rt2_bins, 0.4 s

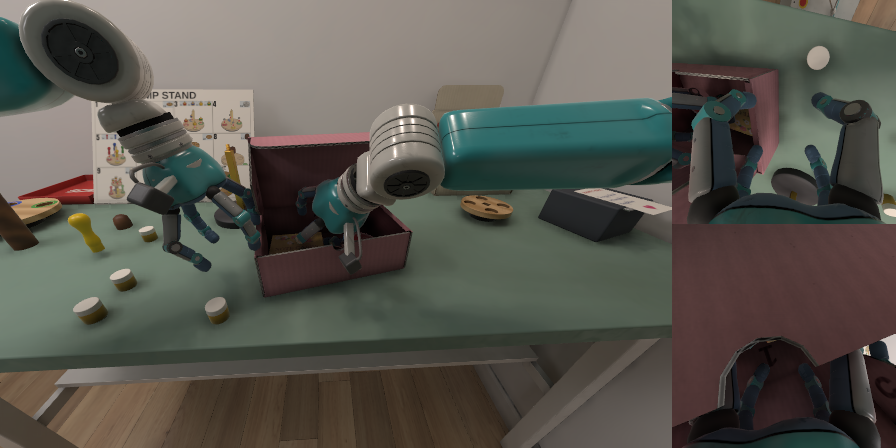R 507 12 903, 56 45 -69, 37 62 70, 54, tips 0 -34 123, 34 0 123, 0 34 123, -33 0 123. L 438 131 925, 7 -29 -95, -85 49 -21, 80, tips 0 47 123, 47 0 123, 0 -47 123, -46 0 123. Base. Head -3 30. Camera 165 -5 1103, 87 -5 -50, -5 -100 0

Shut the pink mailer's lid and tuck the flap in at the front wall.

0 127 124 137 127 141 129 69 128 117 128 137 128 128 128 137 128 119 128 128 128 128 128 128 128 128 123 128 128 128 128 128 128 128 129 128 128 128 128 128 128 128 128 128
